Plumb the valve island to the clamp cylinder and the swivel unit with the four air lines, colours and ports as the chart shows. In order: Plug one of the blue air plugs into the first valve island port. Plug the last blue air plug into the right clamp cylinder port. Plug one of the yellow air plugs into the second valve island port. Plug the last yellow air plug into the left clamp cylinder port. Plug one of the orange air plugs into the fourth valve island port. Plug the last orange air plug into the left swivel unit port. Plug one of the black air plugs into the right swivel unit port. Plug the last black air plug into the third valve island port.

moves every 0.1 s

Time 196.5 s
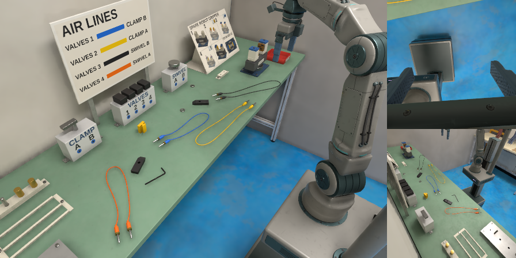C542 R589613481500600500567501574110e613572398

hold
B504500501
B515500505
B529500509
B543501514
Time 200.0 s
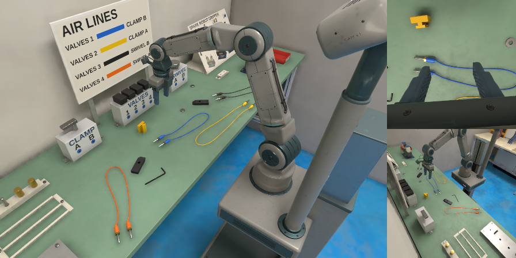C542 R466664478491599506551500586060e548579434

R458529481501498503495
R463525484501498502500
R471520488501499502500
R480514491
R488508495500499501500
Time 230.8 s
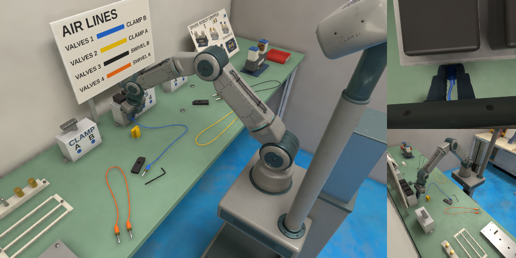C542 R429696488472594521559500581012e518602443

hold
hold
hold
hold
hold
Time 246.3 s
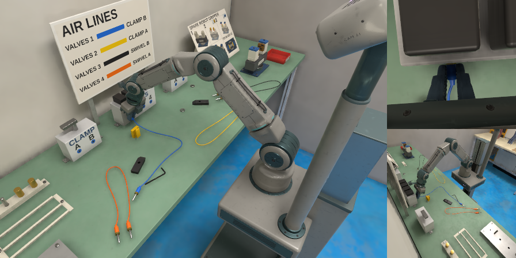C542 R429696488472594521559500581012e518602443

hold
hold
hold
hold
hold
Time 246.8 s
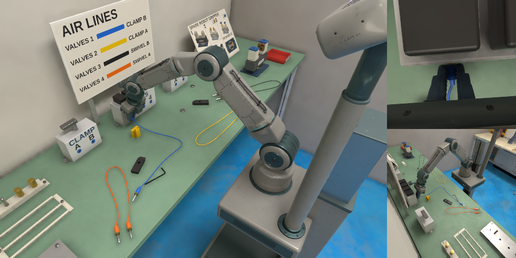C542 R429696488472594521559500581012e518602443

R502499499500500500514
hold
R501498499
R500500500
R501497499
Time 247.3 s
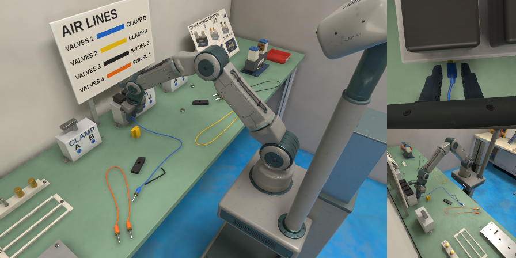C542 R429696487471594521559500581026e518601443

R505490497
R510481490500498500500
R515470479500492500500
R517467469500485500500
R513476462500477500500
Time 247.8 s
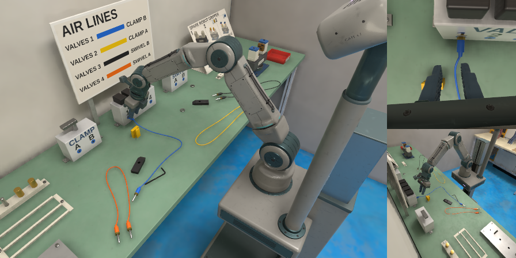C542 R435683477468593516545500589026e527591439

R509488457500471500500
R507494453500469500500
R509494451500469500500
R509495449500469500500
R509497447499470500500e513496505
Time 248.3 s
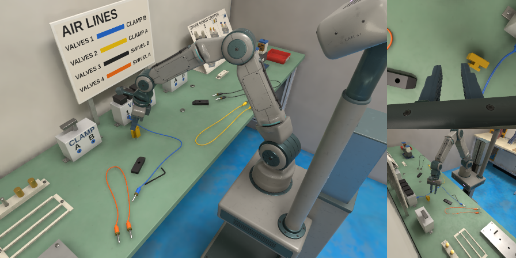C542 R440679450464593497489499599026e538585439

R510498444499470500500
R512500443499469500500
R512501443500469500500
R511502445500470500500
R511504446499470499500
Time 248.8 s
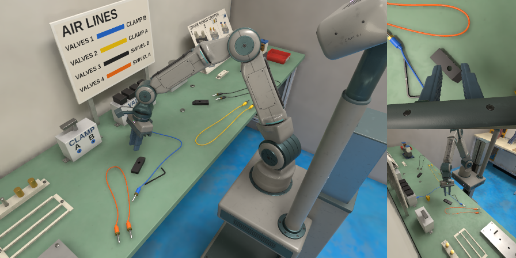C542 R446679420471593477437499577026e541584440

R512505448499469499500
R511506451499470500500
R511506455499472500500
R509506463499476500500
R507506472500481500500
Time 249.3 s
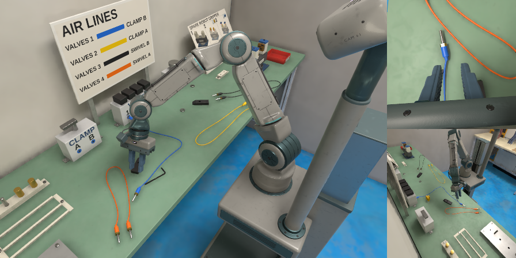C542 R451682396486593465407500536026e535588442

R505504482500487500500
R502502490500493500500
hold
hold
hold
hold
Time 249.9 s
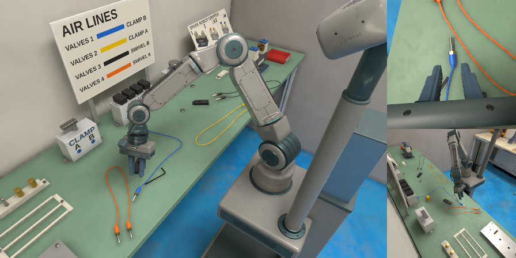C542 R452683392490593464404500527026e532590443

R500507498
R499516497
R498525495
R497531494
R498531494
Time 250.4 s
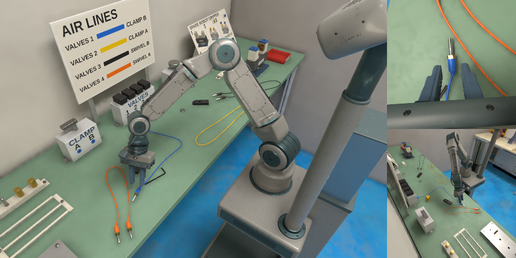C542 R451695390490593464404500527026e527594443

R498526495
R499518497
R500512498
R500506499
hold
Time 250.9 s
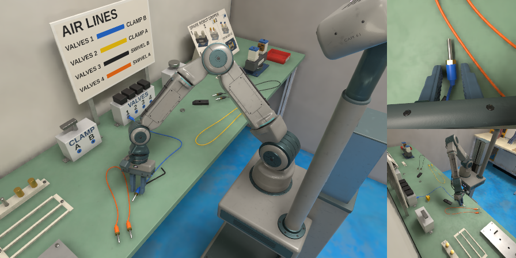C542 R451702388490593464404500527026e521598443

hold
R500500500500500500474
hold
hold
hold
R500499500
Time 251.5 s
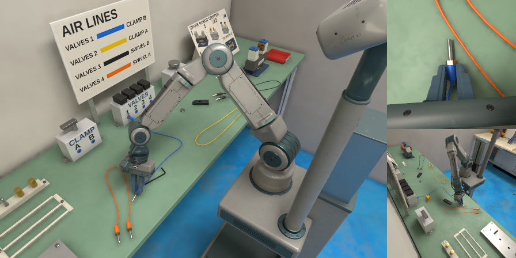C542 R451702388490593464404500527013e521598443

R501494501
R501488503
R501478504
R501471506
R502471506
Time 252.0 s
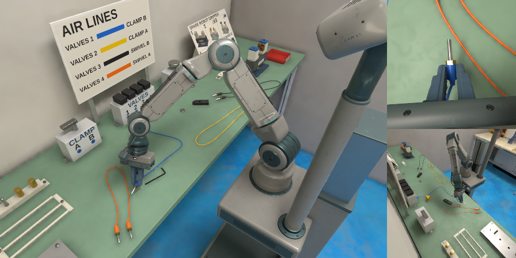C542 R451692391489593464404500528013e526594443

R502475505
R501482503
R501490502
R500495500
hold
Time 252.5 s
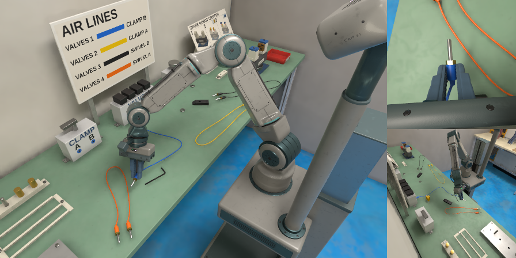C542 R452685392490593464404500527013e531591442

R500500500
hold
hold
hold
R497498502500504500500
R493495506500510500500
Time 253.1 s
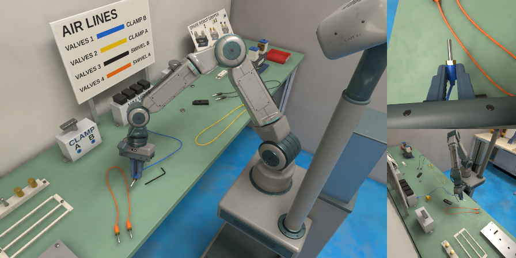C542 R451685392489593464404500530013e531591442

R489490511500518500500
R485487515500524500500
R482486517500528501500
R481487519500530500500
R481488520501530500500
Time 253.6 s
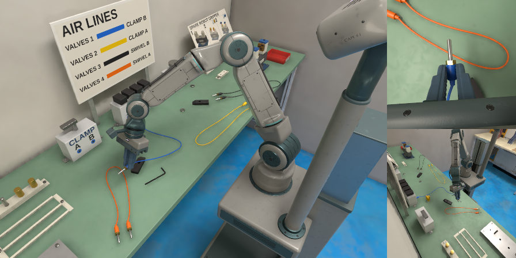C542 R443679400475593473427500568013e535585435

R480490520501530500500
R480492520500530500500
R481495521500530500500
R481498521501530500500
R481500521501530500500
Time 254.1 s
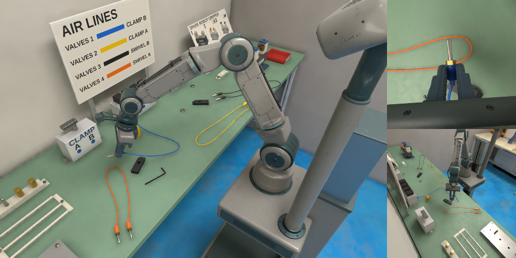C542 R432675411465593491475500597013e533584425

R480505522500530500500
R480508523500530500500
R480512523500530500500
R481515523500530500500
R480518524500529500500
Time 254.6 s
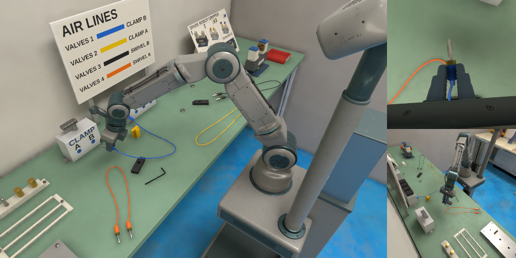C542 R422681424467594511531500595013e522589418

R478520524500526501500
R478523521500519500500
R480524517500511500500
R486519512
R491512507501501501500
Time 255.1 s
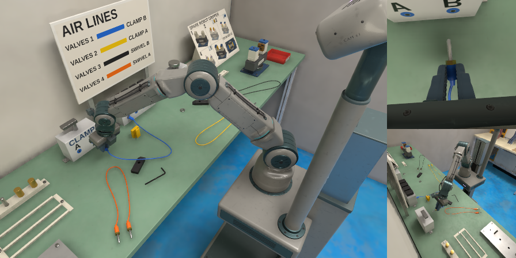C542 R411693434472594520558500581013e508601416

R496505504
R499502501500500500500
hold
hold
R499501501
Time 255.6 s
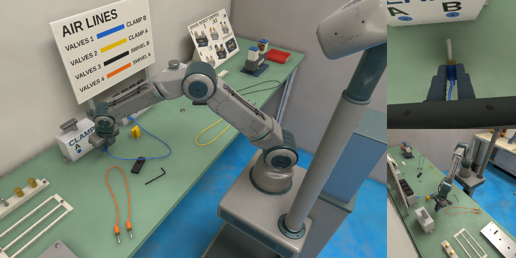C542 R410694435471594521558500581013e507602417

R498502503
R498503503
R499502503499501499500
hold
R500501501500500500500
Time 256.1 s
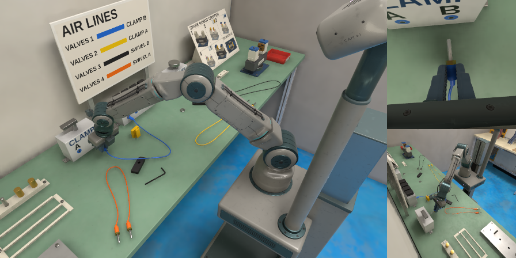C542 R409695436472594520559500581013e506604418

R500500500
hold
hold
hold
R496501504
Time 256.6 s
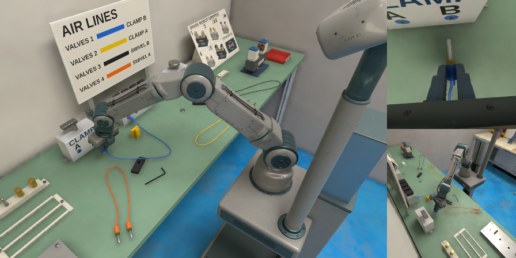C542 R409695436472594520559500581013e506604417

R491501509
R488502512
R488502512
R489501510
R489500509
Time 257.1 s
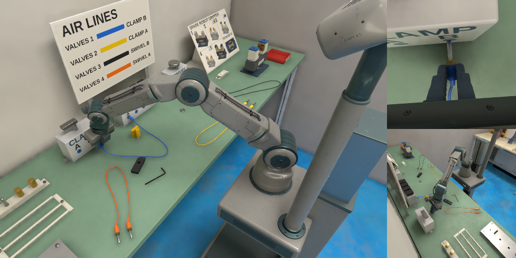C542 R403696442473594520559500581013e502610420

R489499508
R488499508
R488499508
R487499508
R486499509
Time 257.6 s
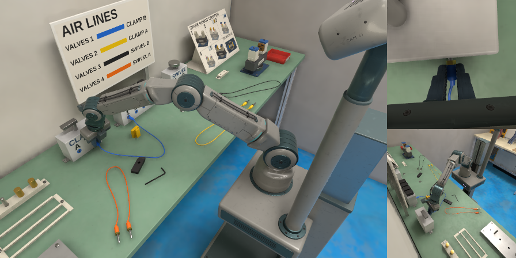C542 R399696446474594520559499581013e498616423

R486499508
R490499506
hold
R494499504
R497499502
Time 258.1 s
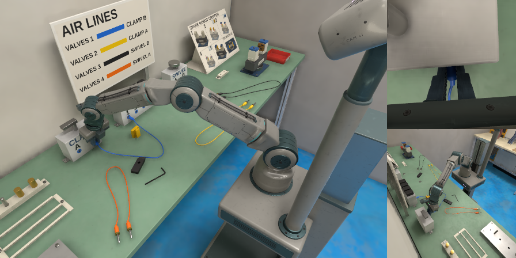C542 R398696446474595520559500581013e497618423

R499499500
R500499499
R501499499
R500499499
hold
hold
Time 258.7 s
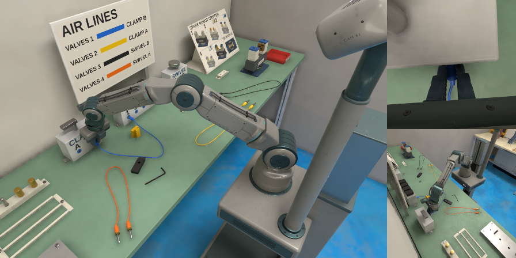C542 R398696446472594520559500581013e498616423

R501498499500500500514
hold
hold
hold
R502497499e503496503
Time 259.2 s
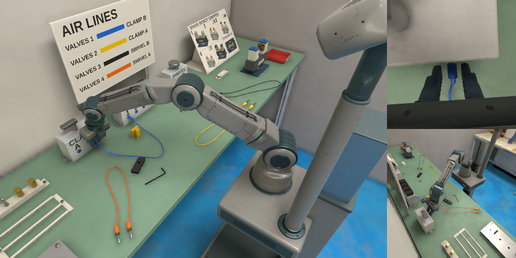C542 R398696446472594520559500581027e499615423

R506488496
R516478496500502500500
R530469497500506500500
R544470506500511500500
R554480518500515500500
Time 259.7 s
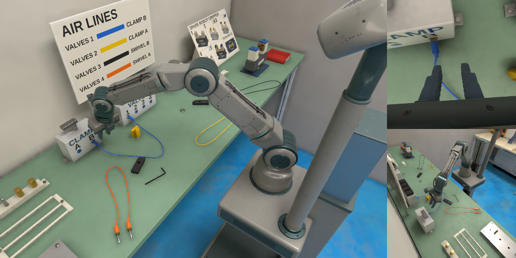C542 R413683446474594523568500574027e509601421

R558491526500518500500
R560494529500519500500
R560494529500519500500
R559495530500519500500
R559496530500518499500
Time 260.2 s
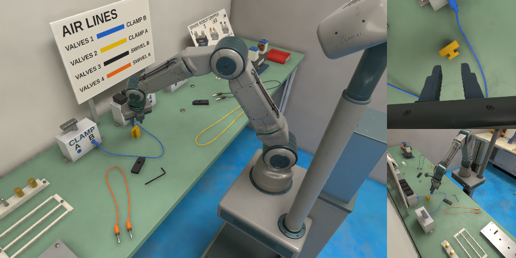C542 R445680461483593531589501546027e528585419

R559497530500517499500
R558498530500516500500
R558498530500516500500
R558499531500516499500
R557499531500515499500
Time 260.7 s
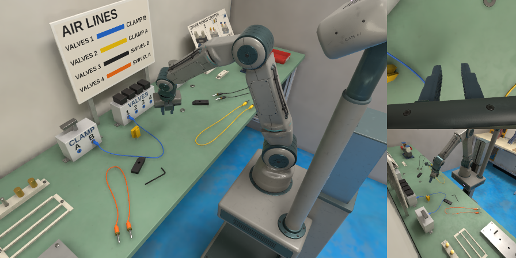C542 R477679478493593535598501518027e544577419

R557500531501514499500
R557500531501514499500
R557500530500515500500
R558500530500515500500
R559501529500515500500
